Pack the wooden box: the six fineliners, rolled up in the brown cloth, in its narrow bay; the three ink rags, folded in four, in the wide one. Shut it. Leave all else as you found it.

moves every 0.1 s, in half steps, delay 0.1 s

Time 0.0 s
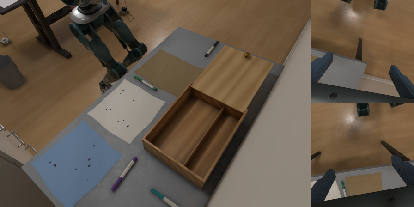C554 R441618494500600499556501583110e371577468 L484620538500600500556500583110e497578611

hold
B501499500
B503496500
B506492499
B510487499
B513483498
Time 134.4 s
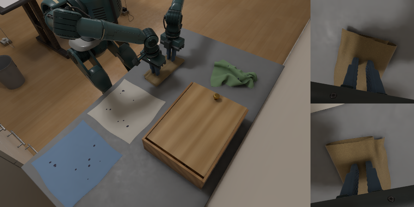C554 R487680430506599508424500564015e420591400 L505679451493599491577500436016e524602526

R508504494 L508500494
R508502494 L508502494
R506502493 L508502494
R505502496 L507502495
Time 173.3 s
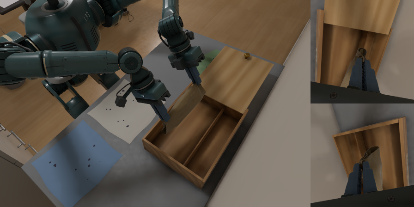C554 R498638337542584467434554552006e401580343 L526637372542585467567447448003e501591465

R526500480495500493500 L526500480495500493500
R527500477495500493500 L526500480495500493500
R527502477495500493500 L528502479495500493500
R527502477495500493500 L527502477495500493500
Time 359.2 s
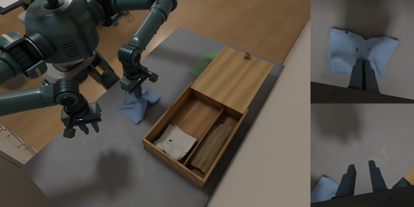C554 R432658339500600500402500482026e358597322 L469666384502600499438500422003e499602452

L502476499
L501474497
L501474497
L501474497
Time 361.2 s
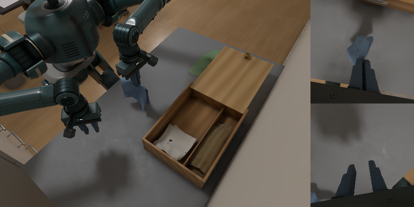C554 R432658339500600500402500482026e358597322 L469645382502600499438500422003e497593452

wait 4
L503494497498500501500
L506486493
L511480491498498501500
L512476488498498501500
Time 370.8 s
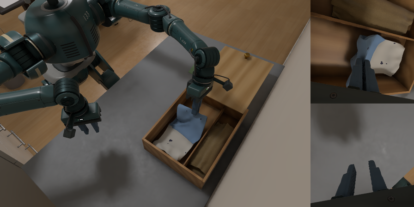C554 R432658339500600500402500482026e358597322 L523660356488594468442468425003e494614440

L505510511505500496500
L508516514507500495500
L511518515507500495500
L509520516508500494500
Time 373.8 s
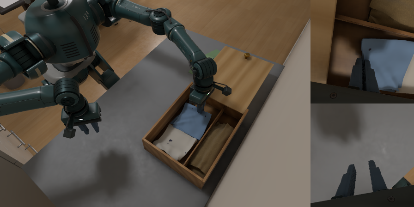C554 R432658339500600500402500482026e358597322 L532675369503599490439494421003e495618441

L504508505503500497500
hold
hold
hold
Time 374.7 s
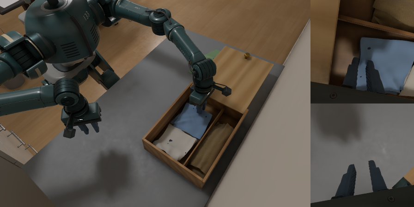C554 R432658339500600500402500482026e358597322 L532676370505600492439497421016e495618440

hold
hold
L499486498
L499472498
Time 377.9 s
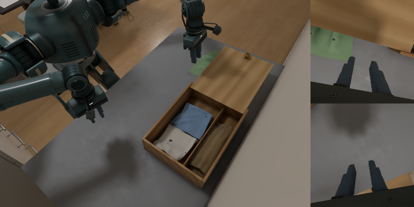C554 R436655352499600500421500439026e366595323 L531652422513599490443499418030e507604501

R513498534500478500500 L508510582495500493500
R513498534500478500500 L511514578492498492500
R513498534500478500500 L513520575491498489500
R510498528500480500500e521488508 L514522566493500488500
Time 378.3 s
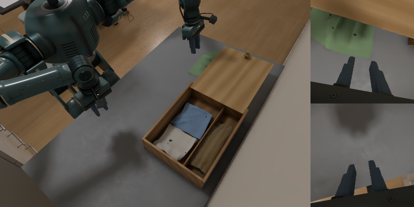C554 R438654359499600500432500427026e372593324 L533655440518597486443499418030e502609519

R508498523500484500500 L514520555493500490500
R508498518502488499500 L510516542494500492500
R506498513502492499500 L508512527496500495500
R502500505 L504506514
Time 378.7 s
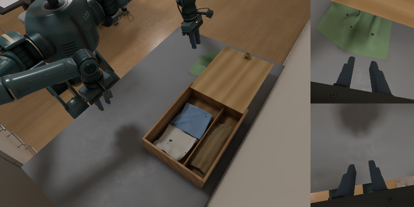C554 R440654365499600500442500419026e376592325 L536659452526594480443498418030e495615533

hold
hold
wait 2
L499500498 B500501500
L498500496 B500502500
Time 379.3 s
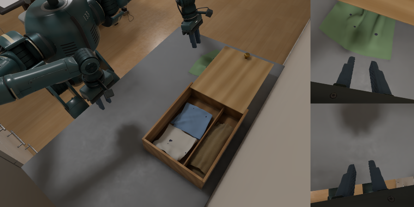C554 R441654365499600501443500418026e376592325 L536660454527594479443498418030e493615534

L496500495 B500504500
L494500492 B500505500
R501500502 L493500490 B500506500
L493500488 B500507500
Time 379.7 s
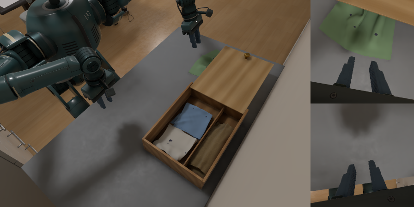C554 R442654367499600501443500418026e377592327 L536660454527594479443498418030e495615535

L490500487 B499508500
R500500500 L489500485 B499509500
L488500483 B500510500
L487500482e507492490 B500512500
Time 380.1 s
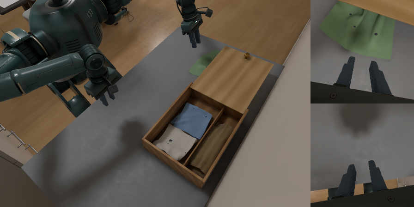C554 R444654370500600501443500418026e379592329 L536659454527594479444498418030e498615536

L487500480e507490490 B499512500
L484500479e508490488 B499513500
L483500477 B500514500
L485500476 B500515500
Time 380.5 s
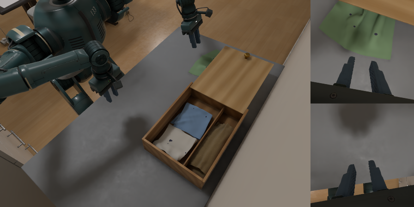C554 R447654374500600501443500418026e382592334 L536660454527594480443498418030e502613538

L482500475 B499515500
L481500476 B499515500
L482500473 B499516500
L482500473 B500517500
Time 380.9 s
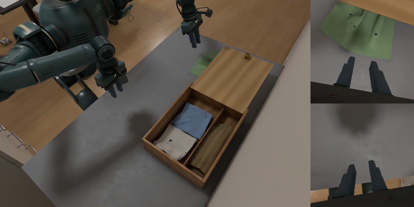C554 R451654380500600501443500418026e386592339 L536659454527594480444498417030e509612539

L482500473 B500517500
L482500473 B499517500
L479500472 B499517500
L479500472 B499517500
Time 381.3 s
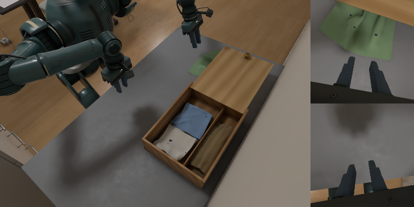C554 R455654386499600501443500418026e390592345 L537660454527594480444498417030e515610540

L481500471499500498500 B500517500
L481500471 B499517500
L482500473 B499516500
L480500474e508486473 B499516500
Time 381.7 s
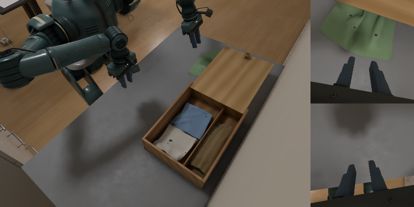C554 R460654392499600501443500418026e395592351 L536660454528594479444498417030e522609540

L482500475 B500516500
L482500475 B500516500
L483500477 B499515500
L483500477 B499514500
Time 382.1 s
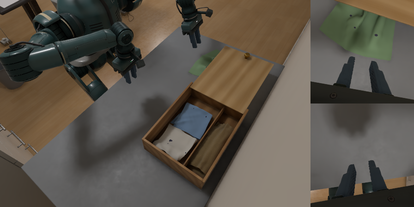C554 R464654397499600501443500418026e399592356 L537660454528594479444498418030e528607540

L484500479 B500513500
L487500480 B500512500
L487500482 B499512500
L487500482 B499511500
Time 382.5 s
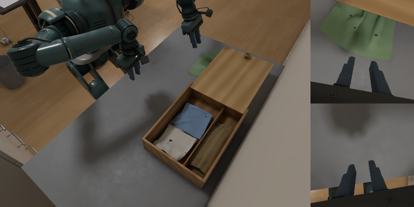C554 R467654402499600501443500418026e402592361 L537660454528594479443498418030e532606539

L488500483 B500510500
L491500484 B500508500
L493498488 B500508500
L491498491 B500507500
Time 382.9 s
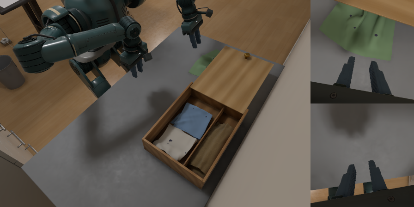C554 R469654405499600501443500418026e405592365 L537660454527594479443498418030e536605539

L494500492 B500505500
L497502493 B499504500
L496500495
L497500497 B500502500
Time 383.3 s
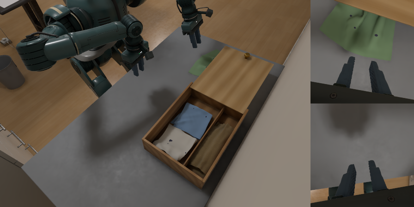C554 R470654407499600501443500418026e406592367 L537660454528594479444498418030e537605539

hold
hold
hold
R513502505500500500503 L503502503501498502500
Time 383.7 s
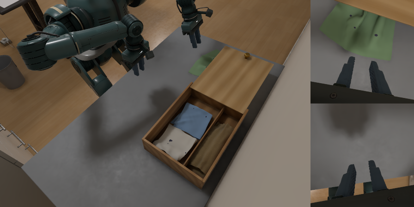C554 R471654407499600501443500418026e406592367 L537660454528594479443498418030e538605539

R529506511 L511504506502496504500
R545512517500498500500 L517508510502494505500
R555514520 L521508513503492507500
R563514523499498498500 L524510514501490508500
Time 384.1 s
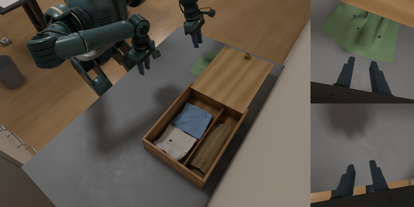C554 R478656410499600501444500417029e413592369 L539661455525595481446498416030e538606539

R563514524499496498500 L524510514501490508500
R563514524 L524508514504490509500
R563516523500498500500 L524508514504490509500
R561516523500498500500 L522508514503492507500
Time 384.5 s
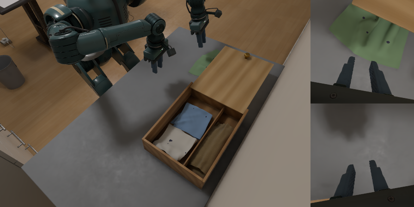C554 R491659415500600500445500416029e426593374 L544662458520597485453496412030e538607541

R560516526499498498500 L522510514503492507500
R559518529499498498500 L524510514503490507500
R559518529 L524512514503490507500
R559518529500498500500 L524514514503490507500
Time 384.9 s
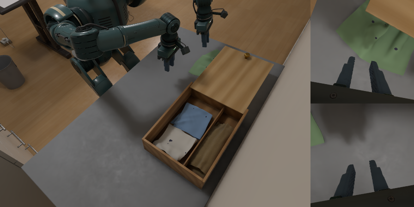C554 R504663421500600500447500415029e439596381 L549665461515598489459496409030e538609542

R557518530 L524516514503490507500
R558520531499498498500 L521518513503490507500
R559520529499496498500 L521520513503492507500
R557522530 L523520512505492507500
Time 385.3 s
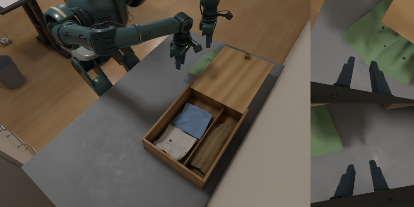C554 R517667428500600500448500415029e450600390 L554668464510599492466496406030e538610543

R554522529 L521520513505490507500
R546524525 L518518512503492507500
R538524521 L516516511502492505500
R528522514 L512512508503494503500
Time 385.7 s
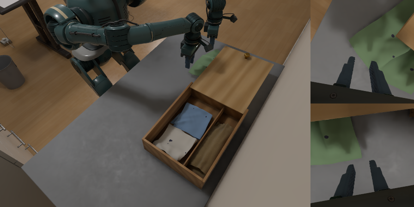C554 R527672434499600500449500414029e459606401 L559672467505600495472497404030e538612542

R517516510 L509508505
R509508505
L500502500500498500500
L500500500
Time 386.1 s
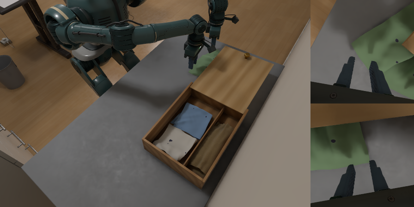C554 R531674436500600500449500414029e462609406 L560674467504600497474498403030e539613541

R500500500
L500500500500502500500
R503502501 L502500499500508500500
R503504501 L502502499501514502500
R503506503 L504504498501520502500
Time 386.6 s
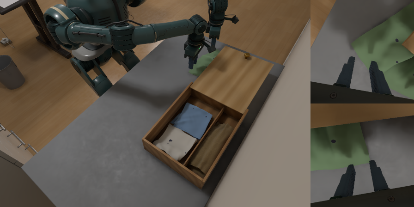C554 R531675436500600500449500414029e462609406 L560674467504600497473498404030e539613541

R503508503 L504504498501526502500
R505510502 L504502498503530501500e499494498
R505508502500502500500 L504502500503532501500
R503508503 L504504498503530501500
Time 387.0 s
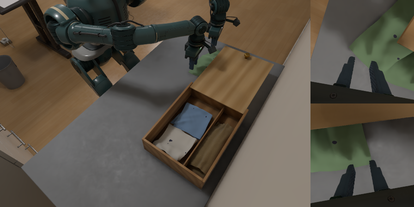C554 R532676436500600500449500414029e463611407 L561675467502600497456499410030e539613540

R503508503 L504506498501530502500
R503510501 L504504500501530502500
R503510501 L506502499500530500500
R503510501 L504504498502530499500
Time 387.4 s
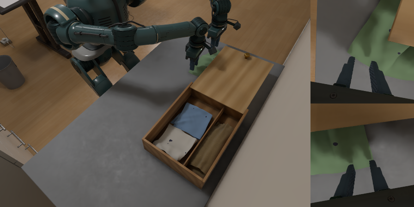C554 R533678437500600500448500415029e463612408 L562676467501600498436499423030e539614539

R502510499 L504504498503530501500
R500510500 L504504500503528501500
R500510500 L506504499501528502500
R500508500 L504508498501524502500
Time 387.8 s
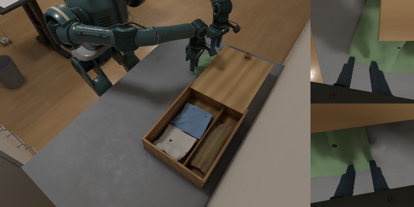C554 R533680437500600500448500415029e464613409 L563676467501600499421500439030e539614538

R500508500 L504514498501520502500
L503520501
R500504500 L503522501500504500500
L501516502
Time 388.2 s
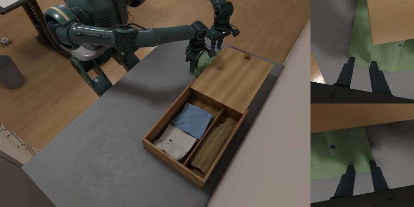C554 R533682437500600500448500415029e464614409 L564679467499600500413499451030e539616537

hold
hold
hold
R500502500 L500502500
R500506500 L500504500
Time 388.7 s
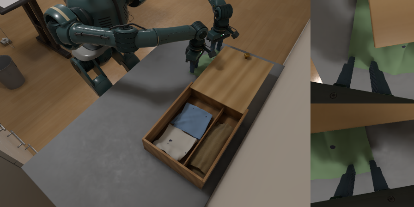C554 R533682437500600500448500415029e464614409 L564681467499600500413499451030e539617537

R500508500 L500506500
R500508500 L500506500
R498510501 L500506500
R498510501 L500506500
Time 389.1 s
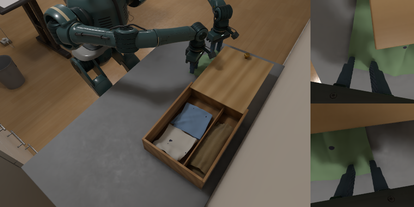C554 R533683437500600500448500415029e464615409 L564682467499600500413499451030e539617537

R500512500 L500506500
L500508500500500500497
R500510500 L500508500500500500509
L500510500
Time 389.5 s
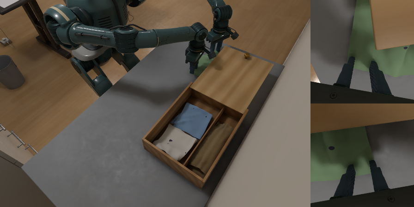C554 R533684437500600500448500415029e464615409 L564683467500600499413500451027e539617537

hold
hold
L500508500
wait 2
R500508500500500500490 L500508500501500502490
R500508500500500500490 L500508500501500502490
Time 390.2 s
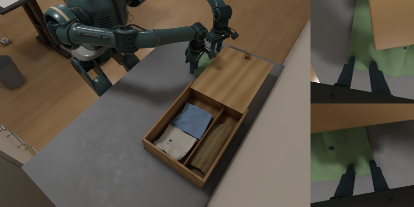C554 R533684437500600500448500415029e464615409 L564683467500600499413500451028e539617537

R500510500501500502490 L501510502500500500490
R500510500501500502490 L501510502500500500490
R498510501500500500492 L501508502503500501492
R500510500500500500495 L501510502503500501495
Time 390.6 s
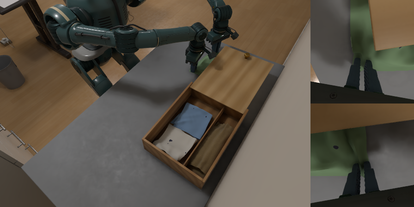C554 R533684437500600500448500415006e464615409 L564683466500600499413500451006e539617537

hold
hold
hold
R500508500 L499508503
hold
R500510500 L499510503
hold
hold
hold
hold
hold
hold
hold
R500508500
hold
R500510500
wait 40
L500496500
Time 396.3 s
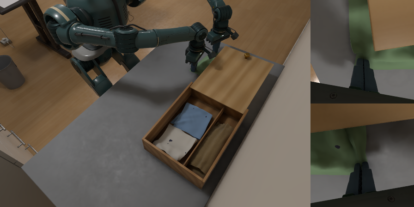C554 R533684437500600500448500415003e464615409 L564683466500600500413500451000e539617537

L501492502
hold
hold
hold
